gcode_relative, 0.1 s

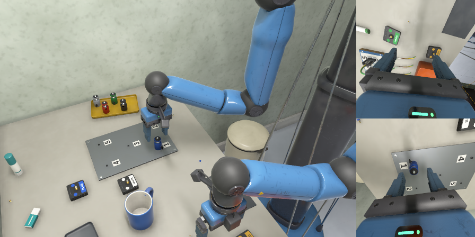R 295 -446 80, 4 -5 -100, 95 -30 5, 58. L 457 -60 133, 0 0 -100, -95 32 0, 94. Base. Camera 779 92 834, -54 -49 -69, -67 75 0

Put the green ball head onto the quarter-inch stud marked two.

T1 G91 G1 X-2.2 Y-18.2 Z11.8 A-4.7 B-3.7 C-0.8 S57.8
